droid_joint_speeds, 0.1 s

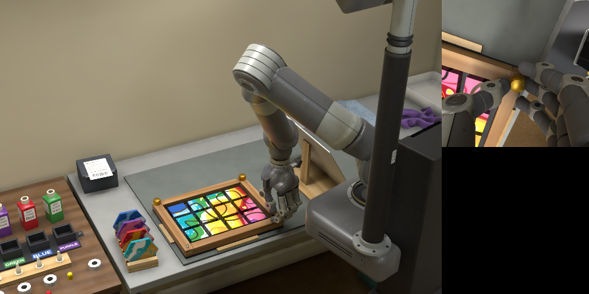R joints -49 49 -50 137 70 42 97, 412 8 67, 0 0 -100, -100 -8 0, 19, tips 0 -19 175, 30 13 176, 0 23 179, -30 12 176. Torso joints 838. Base. Camera -825 1214 1363, 67 -53 -52, -63 -78 -1

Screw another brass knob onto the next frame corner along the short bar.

[-0.19, 0.19, -0.23, 0.01, 0.06, 0.30, 1.69, 0.97, 0.000, -0.012, 0.002, 0.000, 0.000, 0.000, 0.000, 0.000, 0.000, 0.000, 0.010, 0.005, 0.000, 0.000, 0.000, 0.00]
